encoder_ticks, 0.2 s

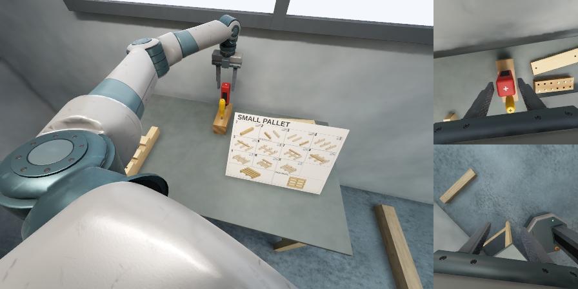R joints 110 90 -108 117 -89 91 -39, 424 -543 278, 0 0 -100, -91 41 0, 76. L joints 78 45 -75 62 79 -92 40, 727 454 213, 0 0 -100, 39 -92 0, 62. Torso joints 773. Base. Head 37 54. Camera 114 44 729, 47 36 -81, 61 -80 0
3295,3069,820,3380,1031,3084,1607,76,2934,2557,1200,2759,2949,1001,2498,62,773,0,0,2048,2472,2660

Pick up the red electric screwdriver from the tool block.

3294,3070,820,3380,1031,3084,1607,76,2895,2549,1193,2742,2939,1049,2491,62,773,0,0,2048,2472,2660
